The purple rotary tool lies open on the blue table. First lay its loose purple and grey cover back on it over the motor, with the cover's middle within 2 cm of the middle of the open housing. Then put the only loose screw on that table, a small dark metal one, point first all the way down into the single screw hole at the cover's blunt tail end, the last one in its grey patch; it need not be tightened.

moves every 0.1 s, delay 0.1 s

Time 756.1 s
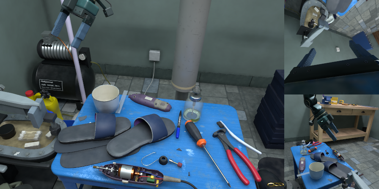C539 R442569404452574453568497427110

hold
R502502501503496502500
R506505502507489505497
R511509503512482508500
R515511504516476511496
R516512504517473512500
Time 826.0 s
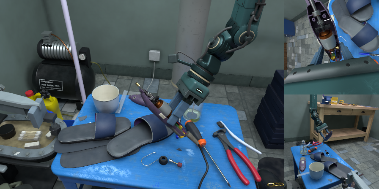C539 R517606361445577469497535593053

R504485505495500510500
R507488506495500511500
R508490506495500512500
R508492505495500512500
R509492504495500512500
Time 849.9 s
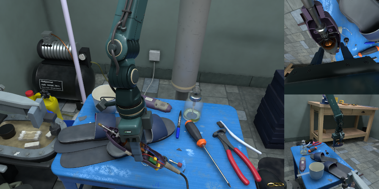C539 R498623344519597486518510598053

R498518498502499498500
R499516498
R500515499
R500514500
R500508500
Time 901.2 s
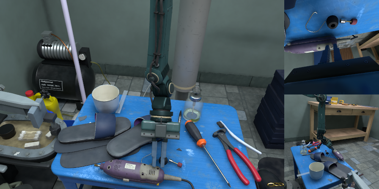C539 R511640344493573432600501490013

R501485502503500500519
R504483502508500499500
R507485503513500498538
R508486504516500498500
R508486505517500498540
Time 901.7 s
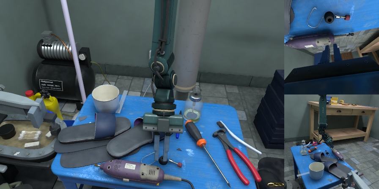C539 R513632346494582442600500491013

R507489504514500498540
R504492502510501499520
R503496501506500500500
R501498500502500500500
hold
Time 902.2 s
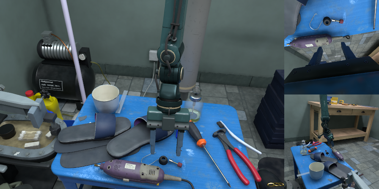C539 R516628347496591459600500490060

hold
hold
hold
hold
hold
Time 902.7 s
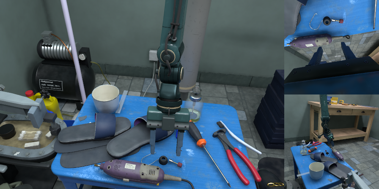C539 R516628347496591459600500490060

hold
hold
hold
hold
hold
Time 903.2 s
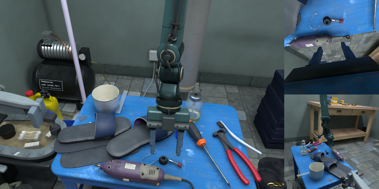C539 R516628347496591459600500490060

done
